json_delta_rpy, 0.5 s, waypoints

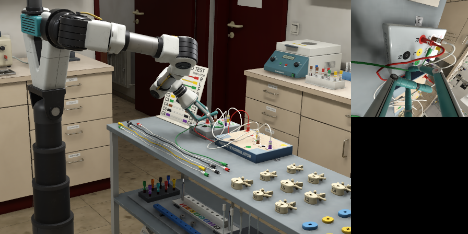R 697 -156 49, 55 -38 -74, 61 -42 67, 30, tips 0 53 154, 5 -1 195, -5 -2 195. Base. Camera -838 -1829 763, 60 75 -28, 79 -62 2

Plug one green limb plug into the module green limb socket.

{"arm": {"position": {"x": -0.1, "y": 1.0, "z": 0.0}, "grip": 0.23, "index": {"index_x": -17.0, "index_y": -1.7, "index_z": -6.9}, "middle": {"middle_x": 19.0, "middle_y": 2.0, "middle_z": -7.0}}}
